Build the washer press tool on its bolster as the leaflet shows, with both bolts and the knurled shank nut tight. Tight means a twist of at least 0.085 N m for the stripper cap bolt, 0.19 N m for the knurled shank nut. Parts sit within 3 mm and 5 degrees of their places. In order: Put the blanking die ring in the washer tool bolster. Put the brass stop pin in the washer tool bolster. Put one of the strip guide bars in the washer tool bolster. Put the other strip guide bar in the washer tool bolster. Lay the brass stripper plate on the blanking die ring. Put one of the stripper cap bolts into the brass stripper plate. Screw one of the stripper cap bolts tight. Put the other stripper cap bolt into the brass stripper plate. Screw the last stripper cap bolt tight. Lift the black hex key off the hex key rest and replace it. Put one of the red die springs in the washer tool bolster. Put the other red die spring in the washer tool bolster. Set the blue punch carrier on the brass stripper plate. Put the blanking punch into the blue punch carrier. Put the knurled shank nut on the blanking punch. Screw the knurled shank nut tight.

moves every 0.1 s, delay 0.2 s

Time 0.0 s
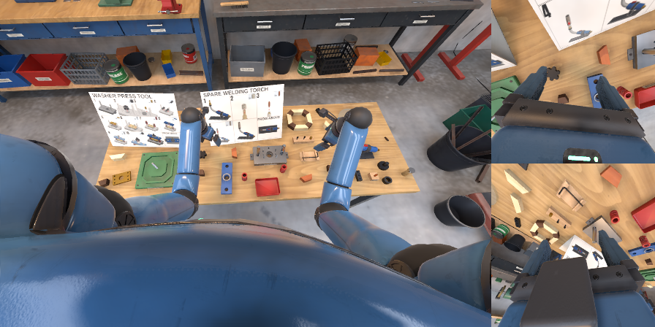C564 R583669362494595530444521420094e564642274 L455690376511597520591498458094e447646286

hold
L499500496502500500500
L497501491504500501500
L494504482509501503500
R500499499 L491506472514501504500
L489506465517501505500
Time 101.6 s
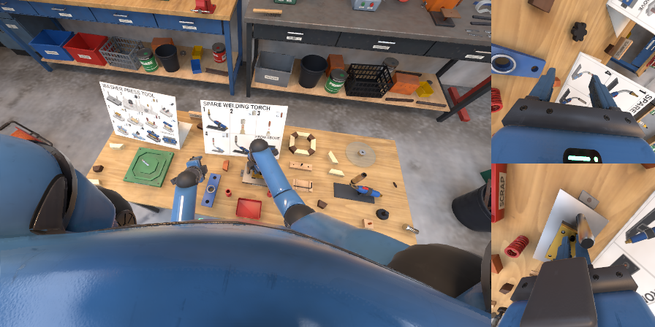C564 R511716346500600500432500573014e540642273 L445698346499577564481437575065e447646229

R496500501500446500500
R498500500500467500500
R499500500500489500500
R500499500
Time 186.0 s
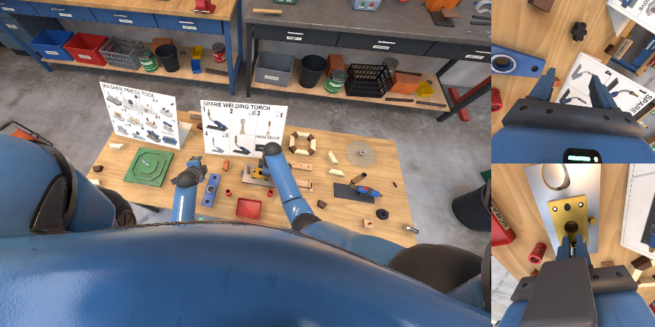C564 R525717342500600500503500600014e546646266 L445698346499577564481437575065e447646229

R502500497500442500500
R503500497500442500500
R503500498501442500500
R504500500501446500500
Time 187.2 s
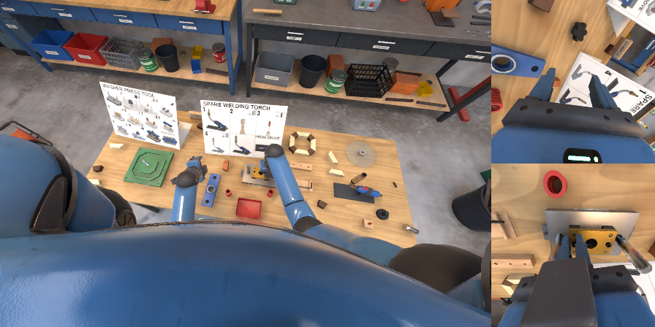C564 R527717340500600500400500497014e547647263 L445698346499577564481437575065e447646229

R499500500500525500500
R497500501500545500500
R497500501500555500500
R497500502500557500500
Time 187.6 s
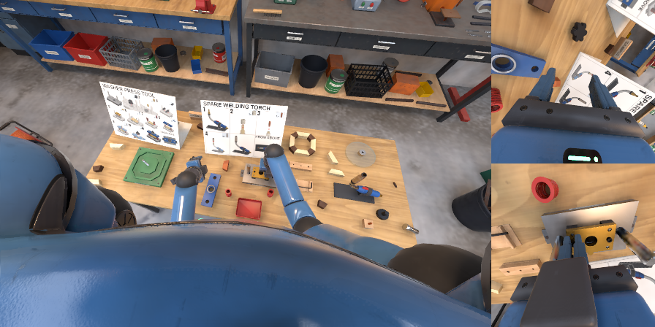C564 R526717340500600500403500524009e547647263 L445698346499577564481437575065e447646229

R498500503500558500500
R498500503500558500500
R499500504500558500500
R500500504500558500500
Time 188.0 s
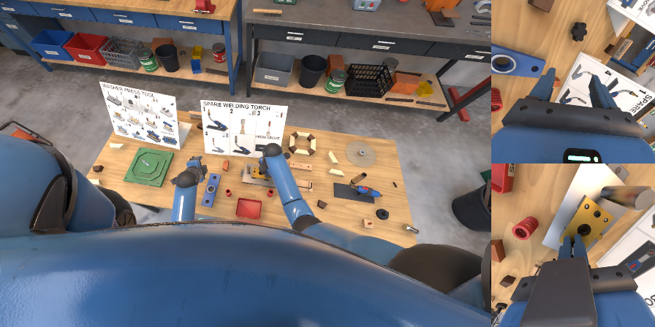C564 R525717341500600500467500594009e546646265 L445698346499577564481437575065e447646229

R501500504500558500500
R502500503500558500500
R502500503500558500500
R503500503500558500500
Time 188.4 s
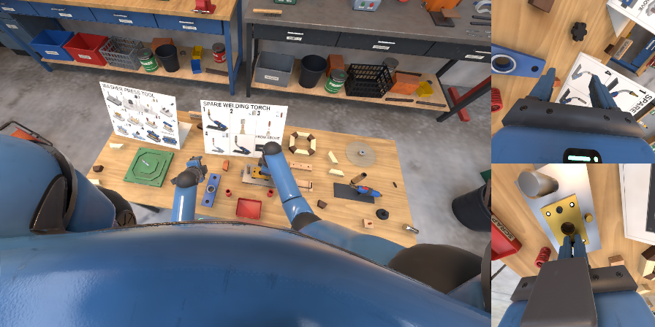C564 R525717343500600500543500590009e546646267 L445698346499577564481437575065e447646229

R504500502501558500500
R504500501501558500500
R504500500500558500500
R504500500500554500500
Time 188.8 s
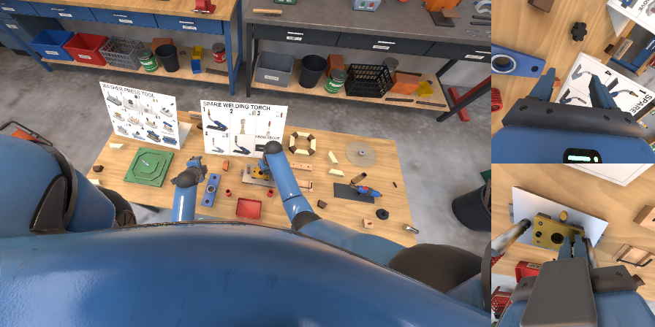C564 R526717344500600500597500523009e546645267 L445698346499577564481437575065e447646229

R502500500500533500500
R501500500500511500500
hold
R500500500500500500500
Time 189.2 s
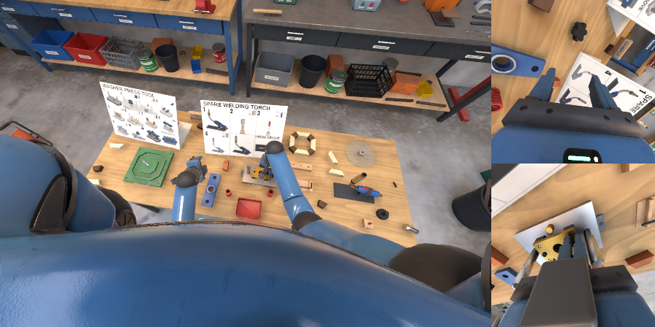C564 R527717344500600500592500461009e546645267 L445698346499577564481437575065e447646229

R500500500500500500514
R500500500500499500505
hold
R501501500500499500500
R501500500500495500500
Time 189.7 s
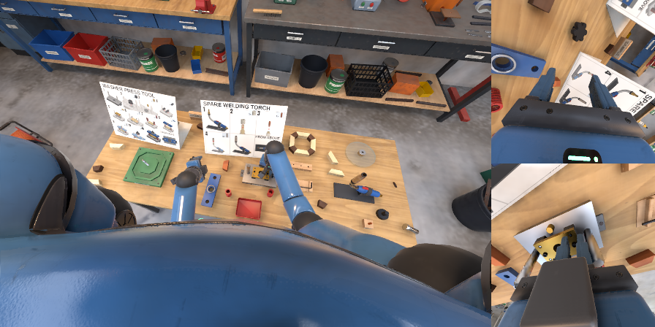C564 R527717344500600500592500462017e546645267 L445698346499577564481437575065e447646229

R499500500500476500500
R497500500500455500500
R496499500500445500500
R496499499500442500500
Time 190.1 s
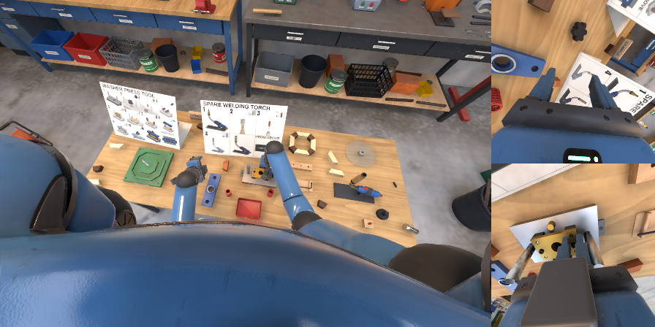C564 R527717344500600500600500498014e546645267 L445698346499577564481437575065e447646229

R497499499500442500500
R497500498500442500500
R498500497500442500500
R499500496500442500500
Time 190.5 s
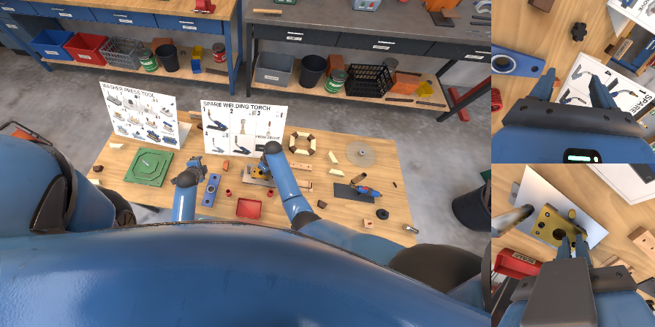C564 R526717343500600500573500568014e546645267 L445698346499577564481437575065e448646229

R499500496500442500500
R499500496500442500500
R501500496500442500500
R502500497500442500500
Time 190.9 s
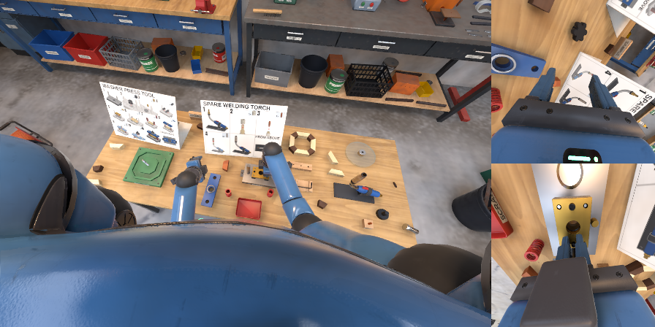C564 R525717342500600500492500600014e546646266 L445698346499577564481437575065e447646229

R502500497500442500500
R503500497500442500500
R504500498500442500500
R504499500500446500500
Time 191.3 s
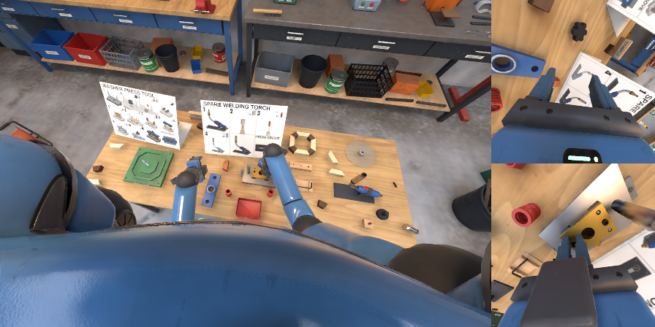C564 R526717340500600500417500556014e546646264 L445698346499577564481437575065e447646229

R502499500500466500500
hold
hold
hold
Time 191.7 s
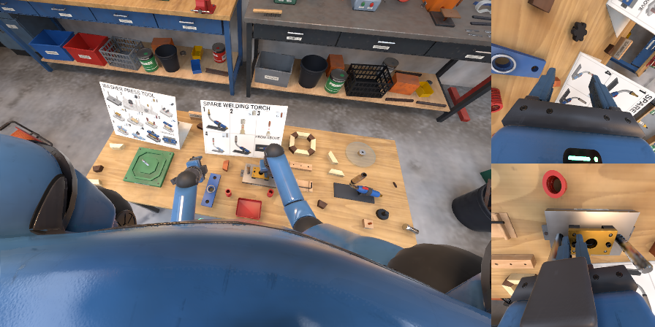C564 R527717340500600500400500496014e547646264 L445698346499577564481437575065e447646229

R500500500500500500486
R500500500500501500500
hold
R500500500500505500500
R498500500500525500500
